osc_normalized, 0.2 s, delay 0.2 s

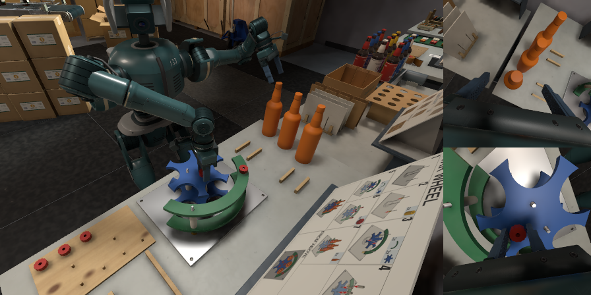R 477 -56 147, 0 0 -100, -97 25 0, 38. L 313 453 303, 50 18 -85, 35 -94 0, 110. Base. Camera 919 -361 724, -57 49 -65, 63 78 3

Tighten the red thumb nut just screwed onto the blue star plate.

[0.000, 0.002, -0.004, 0.001, 0.000, 0.591, 0.31, 0.000, 0.000, 0.000, 0.000, 0.000, 0.000, -1.00, 0.000, 0.000, 0.000]
